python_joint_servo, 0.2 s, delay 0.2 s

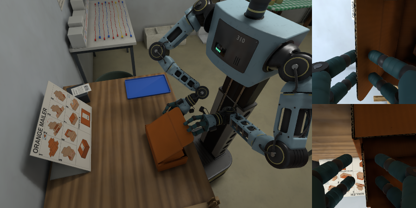R joints 52 17 -121 112 -6 -105 40, 348 -59 119, 79 -14 -59, 22 97 6, 30, tips 19 -23 131, 19 23 132, -19 25 132, -19 -22 131. L joints 31 40 -116 115 -72 -93 112, 334 87 193, 98 -18 -4, -4 0 -100, 10, tips 19 13 131, 19 -13 131, -19 -14 131, -19 14 131. Torso joints 852. Base. Camera 680 408 897, -31 -57 -76, -88 48 0
right.servo_j([0.902, 0.297, -2.111, 1.951, -0.108, -1.835, 0.691])
right.gripper.move(0.030)
right.move_thumb(0.019, -0.023, 0.131)
right.move_index(0.019, 0.023, 0.132)
right.move_middle(-0.019, 0.025, 0.132)
right.move_ring(-0.019, -0.022, 0.131)
left.servo_j([0.549, 0.690, -2.023, 2.008, -1.255, -1.629, 1.956])
left.gripper.move(0.010)
left.move_thumb(0.019, 0.013, 0.131)
left.move_index(0.019, -0.013, 0.131)
left.move_middle(-0.019, -0.014, 0.131)
left.move_ring(-0.019, 0.014, 0.131)
torso.move(0.852)
base.move(0.000, 0.000, 0.000)

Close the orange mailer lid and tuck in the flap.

right.servo_j([0.943, 0.427, -2.149, 2.187, -0.120, -1.855, 0.681])
right.gripper.move(0.090)
right.move_thumb(0.019, -0.054, 0.131)
right.move_index(0.019, 0.053, 0.131)
right.move_middle(-0.019, 0.054, 0.131)
right.move_ring(-0.019, -0.053, 0.131)
left.servo_j([0.549, 0.688, -2.023, 2.006, -1.254, -1.629, 1.956])
left.gripper.move(0.005)
left.move_thumb(0.019, 0.007, 0.131)
left.move_index(0.019, -0.014, 0.131)
left.move_middle(-0.019, -0.014, 0.130)
left.move_ring(-0.019, 0.008, 0.131)
